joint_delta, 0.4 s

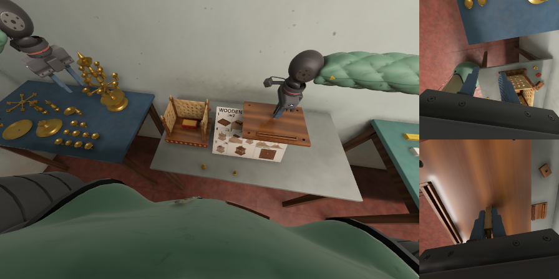R joints 97 57 -105 132 -93 81 -15, 571 -208 1133, 0 -1 -100, 100 0 0, 12. L joints 115 99 -107 124 91 -99 -87, 499 606 1232, 0 0 -100, 93 -38 0, 40. Torso joints 845. Base. Head 9 59. Camera 128 13 1589, 51 8 -86, 16 -99 0

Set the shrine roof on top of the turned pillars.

R499372520454523497577488 L500501501502500500501500 B500500500
